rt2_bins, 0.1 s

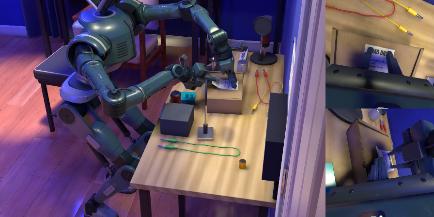R 522 -38 895, 59 68 -44, 54 8 84, 0. L 609 -15 885, 33 5 -94, 17 -98 0, 36. Base. Camera 924 -1704 1848, -30 79 -54, 94 33 -4

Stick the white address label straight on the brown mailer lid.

0 128 128 128 128 128 128 255 128 128 128 128 128 128 171 128 128 128
